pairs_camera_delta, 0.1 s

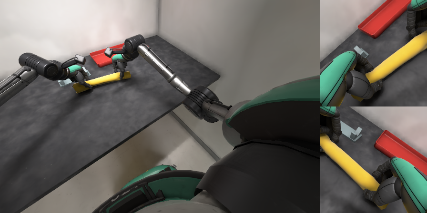R -216 -170 609, -19 66 72, -70 -61 37, 13, tips 21 26 125, 18 65 127, 6 44 63, -10 41 57, -21 41 51. L -349 -107 556, 12 51 85, 31 79 -52, 8, tips 20 -33 123, 14 -68 126, 7 -44 64, -10 -41 57, -22 -41 51. Base. Camera 1298, 5 -58 -82

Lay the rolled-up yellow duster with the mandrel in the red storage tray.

R: position x=+0 y=-1 z=-3 rotation rx=+0.2 ry=-0.3 rz=-0.1 grip=-13 thumb thumb_x=-5 thumb_y=+14 thumb_z=-3 index index_x=-1 index_y=-18 index_z=-5 middle middle_x=+0 middle_y=+1 middle_z=-2 ring ring_x=-1 ring_y=+1 ring_z=-2 little little_x=+0 little_y=+1 little_z=+0 | L: position x=+1 y=-2 z=-2 rotation rx=+0.2 ry=+0.1 rz=+0.1 grip=-8 thumb thumb_x=+1 thumb_y=-39 thumb_z=-21 index index_x=+10 index_y=+48 index_z=-26 middle middle_x=+0 middle_y=-1 middle_z=-1 ring ring_x=-1 ring_y=-1 ring_z=-1 little little_x=+0 little_y=+0 little_z=+0 | base forward=+0 left=+0 turn_left=+0.0
